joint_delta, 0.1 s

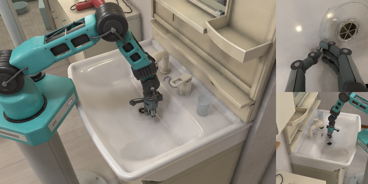R joints -31 66 98 -7 14 -90, 431 283 694, -3 12 -99, -54 84 11, 0, tips 0 -7 121, 19 2 121, 0 8 123, -19 5 122. Camera 696 -508 1590, -28 69 -67, 94 32 -6

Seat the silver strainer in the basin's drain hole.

R415487538607451481500t500511495i500501501m500488494r500494497
